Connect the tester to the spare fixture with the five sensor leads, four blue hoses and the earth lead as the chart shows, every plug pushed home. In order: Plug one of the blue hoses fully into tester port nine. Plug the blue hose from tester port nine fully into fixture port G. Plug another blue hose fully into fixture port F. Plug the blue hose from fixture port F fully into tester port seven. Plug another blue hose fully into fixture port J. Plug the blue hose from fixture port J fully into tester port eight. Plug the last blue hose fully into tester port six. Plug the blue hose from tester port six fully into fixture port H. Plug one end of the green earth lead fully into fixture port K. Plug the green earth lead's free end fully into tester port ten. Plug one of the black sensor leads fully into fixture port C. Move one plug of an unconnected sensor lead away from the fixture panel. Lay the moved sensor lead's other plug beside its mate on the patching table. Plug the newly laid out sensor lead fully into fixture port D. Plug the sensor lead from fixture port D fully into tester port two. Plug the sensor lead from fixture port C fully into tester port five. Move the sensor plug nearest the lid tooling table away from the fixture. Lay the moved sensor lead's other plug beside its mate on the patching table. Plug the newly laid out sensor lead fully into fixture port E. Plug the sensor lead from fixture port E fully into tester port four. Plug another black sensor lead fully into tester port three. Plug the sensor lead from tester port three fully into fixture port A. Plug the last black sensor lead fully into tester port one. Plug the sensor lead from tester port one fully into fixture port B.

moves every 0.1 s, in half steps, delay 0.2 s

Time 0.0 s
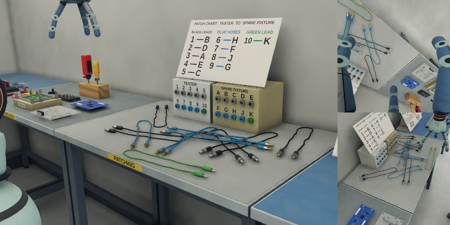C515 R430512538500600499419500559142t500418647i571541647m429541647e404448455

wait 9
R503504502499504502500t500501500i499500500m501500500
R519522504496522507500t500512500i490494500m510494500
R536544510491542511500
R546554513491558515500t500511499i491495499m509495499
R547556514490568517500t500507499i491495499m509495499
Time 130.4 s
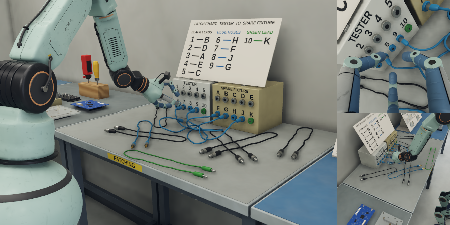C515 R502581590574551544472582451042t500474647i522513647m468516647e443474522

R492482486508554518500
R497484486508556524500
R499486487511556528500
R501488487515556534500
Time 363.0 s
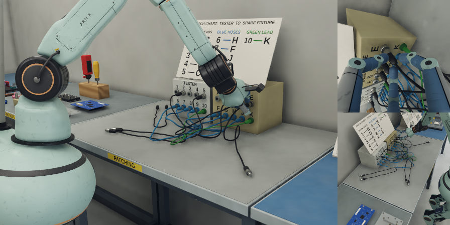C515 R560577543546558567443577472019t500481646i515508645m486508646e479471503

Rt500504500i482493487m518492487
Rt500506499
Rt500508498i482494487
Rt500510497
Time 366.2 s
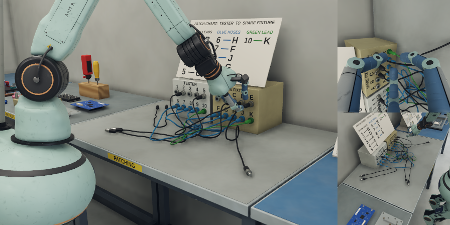C515 R552570524559572537424565493028t500478647i519511646m481511647e462458502

R492508465486562514500
R498508473489550506500
R499508476490544503500
R498508473488548502500
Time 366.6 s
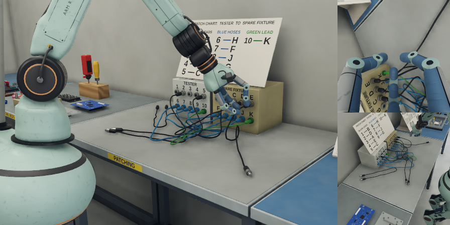C515 R550571514558582500421556526027t500478647i519511646m481511646e456455506

R496514466486560503500
R498520462482570502500
R497524460479574498500
R497528460478576496500
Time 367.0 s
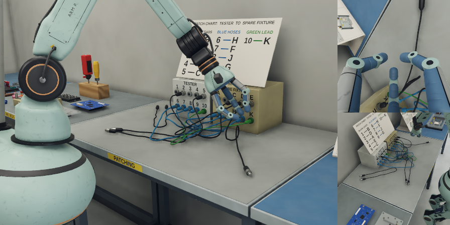C515 R550573506551581470436558550027t500478647i519511646m481511646e459458510

R497532458476576495500
R500536457474574494500
R501544453473568492500
R501548455477554493500
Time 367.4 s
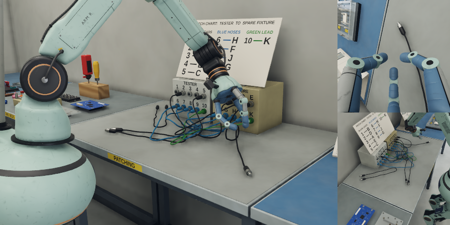C515 R548579495526572435472570566027t500478647i519511646m481511646e472469517

R501542466488528497500
R501532477
R500516489
R501504498500500500500
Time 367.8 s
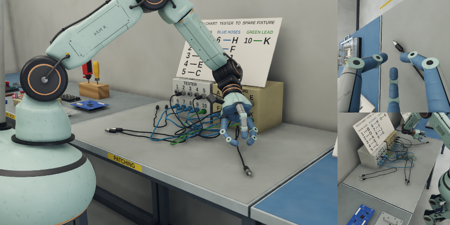C515 R548588487505562421496579561027t500478647i519511646m481511646e486485520

R500500500
hold
hold
R500508483t500501500i499500500m501500500
R499518465t500504499i496498499m504498499
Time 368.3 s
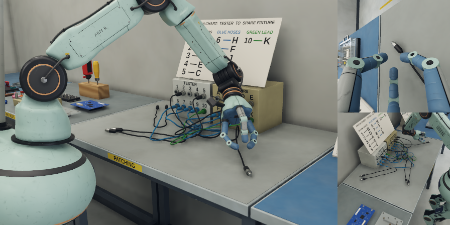C515 R548589486504562421496579561027t500478647i519511646m481511646e488487519

R499526454t500501500i500500501m501500500
R501530455i500500501
R501530466
R500530478
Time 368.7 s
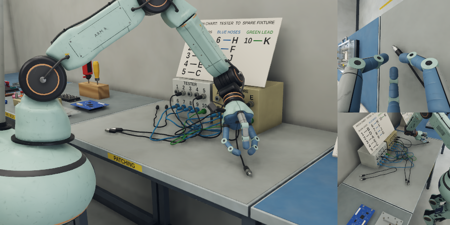C515 R548593479504562421496579561023t500481646i517510646m483510646e489488517

R500532489
R500532496
R500520500
hold
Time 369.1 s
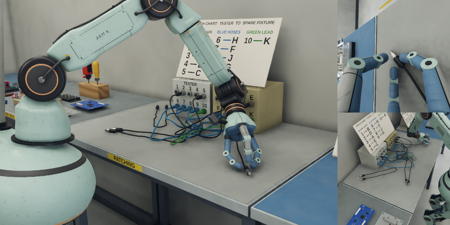C515 R548600474504562421496579562025t500480647i518511647m483510646e493492515

Ri501505501
R501506498500498500500i501506501m499505502
Ri501507501m499506502
Ri501508501m499507502
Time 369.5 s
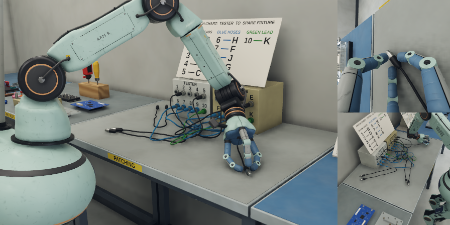C515 R548601474505562421496579561022t500480647i517506646m483506645e493493515

Rt500508500i490498501m511497500
Ri482494492m518493492
Rt500507500i483494492m516494492
Ri488499494m512498494
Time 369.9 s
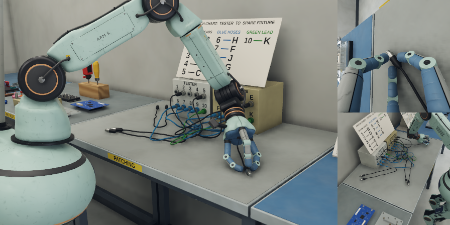C515 R548602474505561421496579561015t500483647i515504646m486505646e493493515

Rt500503500i488501495m512500495
Rt500505499
Rt500506498
hold
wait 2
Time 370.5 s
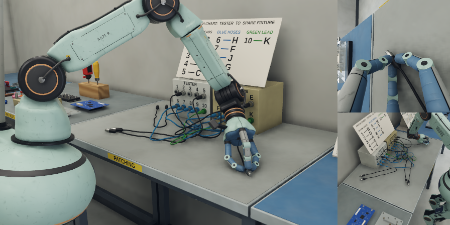C515 R548602474505561421496579561009t500488647i513504645m488504645e493493515

R499488502
R499472502
R499456504t500498500
R499450504t500497500
R500466504t500495500
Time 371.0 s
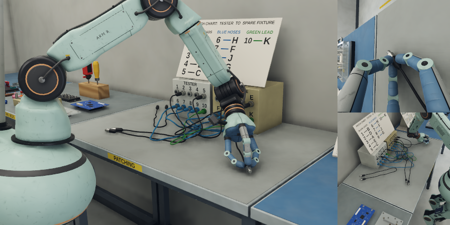C515 R548598474505562421496579561008t500490646i513505645m488505645e492491515

hold
R500500500t500499500
Rt500502500
hold
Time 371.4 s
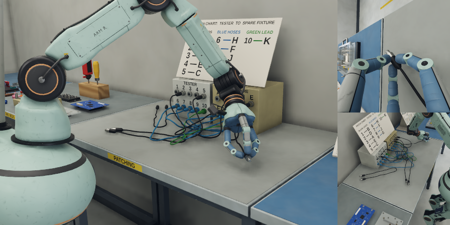C515 R548592475505562421496579561011t500485646i513505645m488505645e489487514

hold
R499468502
R496438505500498500500
R484428519497488501500
R472434538493474502500
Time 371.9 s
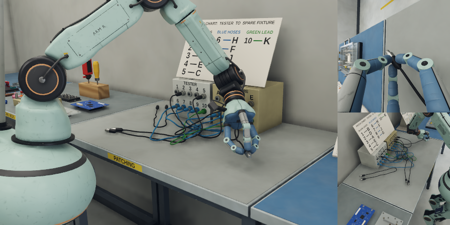C515 R548587475506562421496579561010t500487646i513505645m488505645e488485514

R462450554490462504500
R453466563488456508500
R452478567487452510500
R453482563487450510500
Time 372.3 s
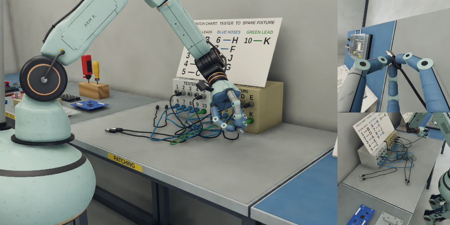C515 R541575484522558421480582554010t500487646i513505645m488505645e476472517

R454482561489450511500
R455482560489450511500
R456484558490450509500
R458486557493450508500
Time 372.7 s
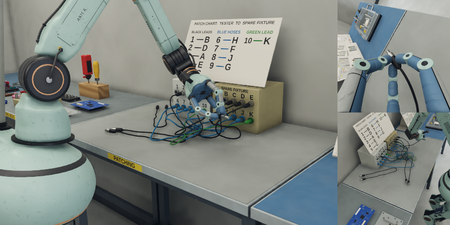C515 R532570499547553430456583534010t500487646i513505645m488505645e463464521

R460486557493448506500
R462486558493448506500
R465490561495448507500
R467494567496446505500
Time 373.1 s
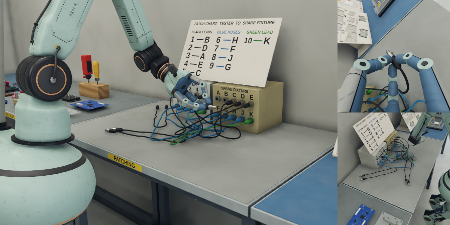C515 R523567512569552449444582509010t500487646i513505645m488505645e450457521

R476498572496448505500
R484504578496450505500
R492508581497452503500
R495510584497454503500
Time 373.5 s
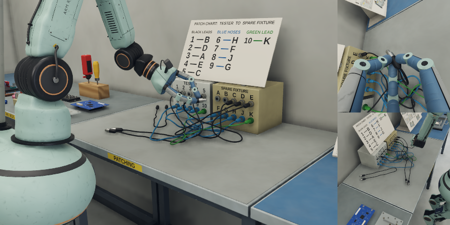C515 R517566528581554478442579482010t500487646i513505645m488505645e441452517

R492510585497454503500
R486508583497454503500
R478504582497454503500
R473504580497456503500
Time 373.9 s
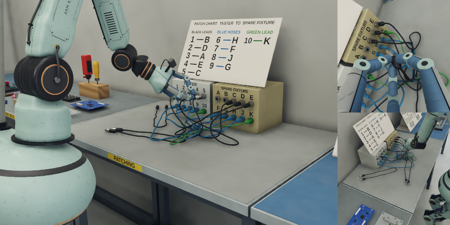C515 R515568547583556505450577460010t500487646i513505645m488505645e441452519

R473504580497458503500
R477506579497460501500
R489512582498464499500
R505518579498472499500
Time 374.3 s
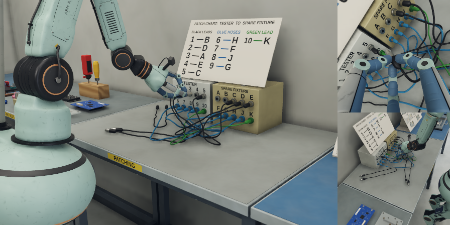C515 R508569566576558529464575444010t500487646i513505645m488505645e440453520

R520524568498482499500
R529524552500490500500
R530522538
R526518526500498500500
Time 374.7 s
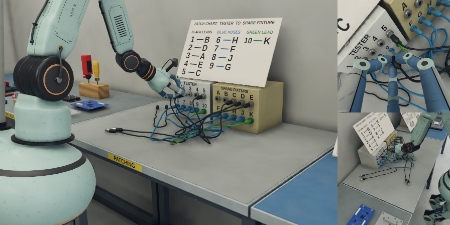C515 R510574582570558541476573437010t500487646i513505645m488505645e444456526

R515510512
R505504504
hold
hold
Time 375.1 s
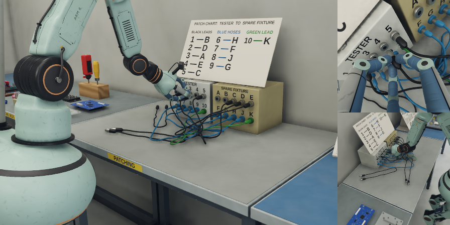C515 R514577586570558542477573436010t500487646i513505645m488505645e448461531

R507494505
R512492509
R510496508
R504504506
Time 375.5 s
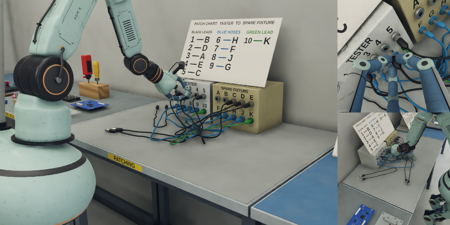C515 R515576587570558542477573436010t500487646i513505645m488505645e449461531

R502506505
R502506505
R503502503
R505500504
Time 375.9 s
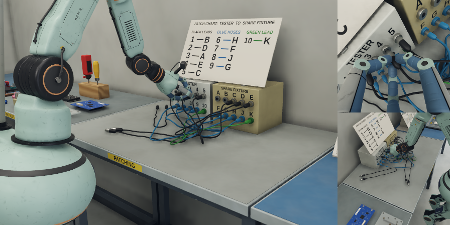C515 R516577589570558542477573436010t500487646i513505645m488505645e449461532

hold
R503500503
hold
hold
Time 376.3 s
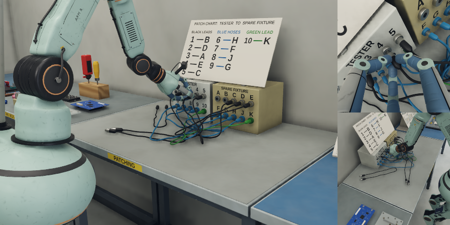C515 R517577589570558542477573436010t500487646i513505645m488505645e450462533

R502500501
hold
hold
R506500507
R509498510
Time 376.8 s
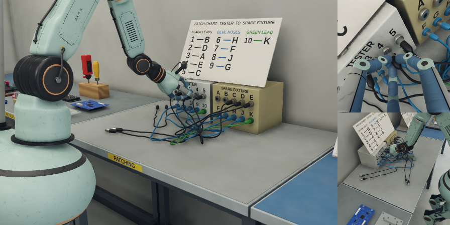C515 R517577589570558542477573436010t500487646i513505645m488505645e450462533

R508498507
hold
R505500504
hold
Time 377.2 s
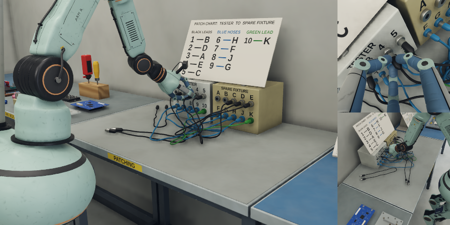C515 R517577590569559542477573436010t500487646i513505645m488506645e450462533

R505500504500500500500t500501500i491498496m509498496
R501500503t500501500i497499499m503499499
R500500500t500499500i501500500m499500500
R499502497t500496500i502502500m497501500
R496502494t500493500i504503500m496503500
R489502489503502499500t500495500
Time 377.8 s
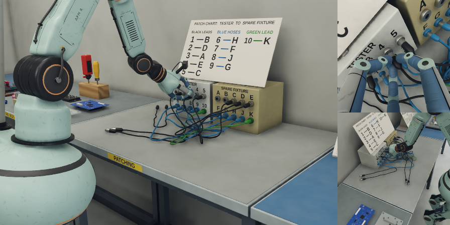C515 R517577590569559542476573436012t500488646i514506646m487506646e450462533

R486502486t500496500
R492500493501502498500i500501500
R499500497t500498500i500501501m499501501
Ri500501501
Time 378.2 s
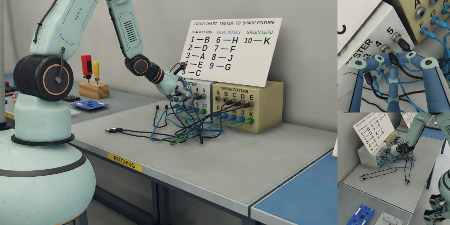C515 R515577588570558542476574437022t500481646i518508646m484508646e449462532

Ri500501501m499501501
Rt500506500i491496500m509496500
Ri481490489m519490489
Ri481490489m519490489
Ri482490487m518490487
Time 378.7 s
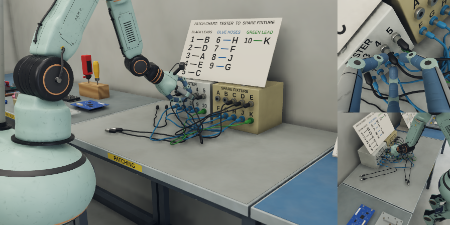C515 R515577588571557541476574437022t500481647i516509647m484509647e449462533

Rt500502500i481493487m518492487
Rt500504500i480494487m519493487
Rt500506499
Rt500508498
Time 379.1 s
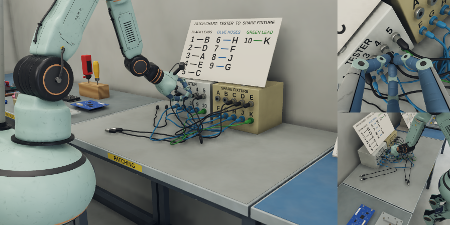C515 R515577587571557541476574437007t500484647i509502643m491502643e449462533

Rt500509497
Rt500510495
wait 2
R504500506
R509500510
R512500513
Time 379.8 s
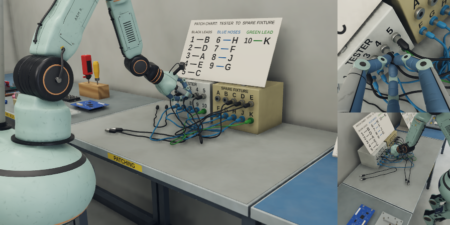C515 R515577588571557541476574437006t500487647i509503643m491504643e449462533

R516500515
R517500516
R516500515t500497501
Rt500495501
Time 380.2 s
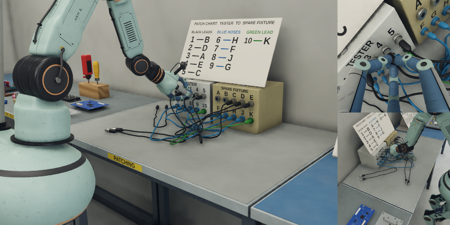C515 R517577589571558541476574437005t500488646i509505643m491505643e450462533

R512500513t500494502
Rt500495501
Rt500499500
Rt500496499i501501501m499501501
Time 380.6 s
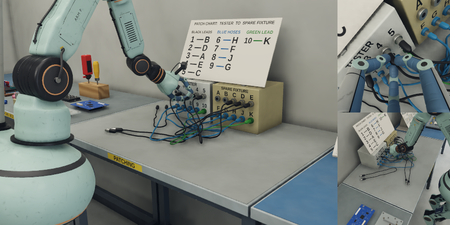C515 R517577589570558541476574437009t500483648i509505643m491505643e450462533

R508500507i512507504m488507504
R503502503i514508505m486507505
R499506497i514507504m487506504
R492502493i504502501m496502501
R487496490m502499499
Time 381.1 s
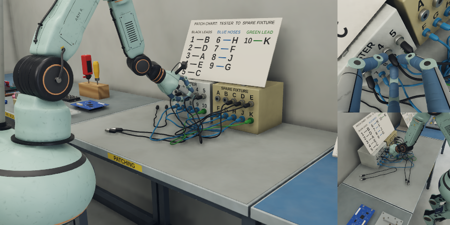C515 R517577590571557541476574437024t500479647i517510646m483510646e450462533

R483490489i498499500m504498499
R472478483i497499499
R458470477504504501500i497499499
R456472476512520507500
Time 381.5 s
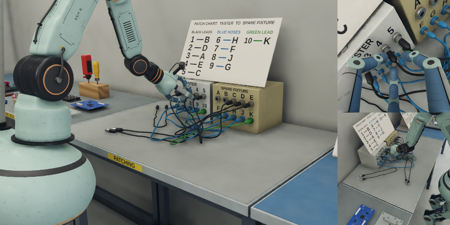C515 R515576588571557541476574437030t500479647i521512647m480512647e449461532

R461480480522536511500i499499500
R465490486526544515500
R467494487526546515500
R470496488525546512500
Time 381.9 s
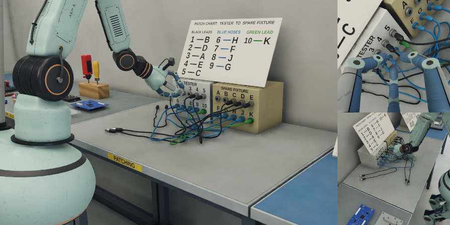C515 R506571583574557536465578448027t500479647i519511647m481511647e441456528

R473498492525546512500
R474500494525546512500
R477500493523546511500
R479502494522546511500
